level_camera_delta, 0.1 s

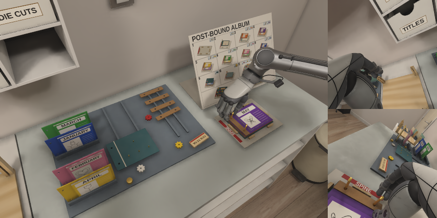R 258 650 566, -1 100 -5, -87 -3 -48, 28, tips 15 28 134, 25 73 136, 7 72 135, -11 69 131. L -395 307 127, 0 100 0, 81 0 -59, 104, tips 9 10 133, 25 -112 135, 7 -113 135, -11 -113 131. Base. Camera 1473, 0 74 67, 100 0 0

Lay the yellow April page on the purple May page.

R498480500500500500497t500502500i500498499m500499500r500502500 L500500500500500500500 B500500500
